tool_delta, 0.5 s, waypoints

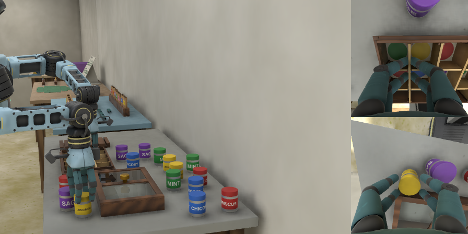R -260 440 1176, 0 100 0, -44 0 90, 42, tips 19 -29 131, 19 29 131, -19 29 131, -19 -29 131. L -332 460 1682, -1 100 -1, 26 -1 -97, 0, tips 19 7 130, 19 -7 130, -19 -7 131, -19 7 130. Base. Camera 502, 0 19 98, 100 1 0

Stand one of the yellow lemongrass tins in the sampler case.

R498499504500499501483t500509500i500491500m500491500r500509500 L501499501500499500506t500505500i500495500m500495500r500505500
